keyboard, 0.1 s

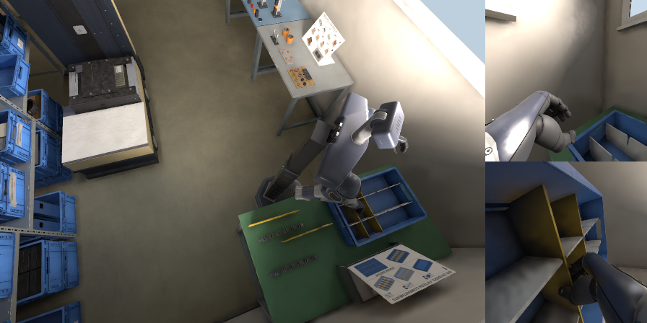R 909 1437 252, 22 82 -52, 85 10 52, 2, tips 14 37 125, 21 55 126, 4 53 125, -13 48 122, -28 50 110. L 1161 1184 612, 34 69 -63, -91 41 -4, 25, tips 15 -27 124, 21 -67 125, 4 -67 125, -12 -67 122, -28 -70 109. Base. Camera 2326, 7 92 39, 100 -8 0

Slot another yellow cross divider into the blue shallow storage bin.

R> z4 thumb 0 -2 0 index 0 1 0 middle 0 2 0 ring 0 2 0 little 0 2 0
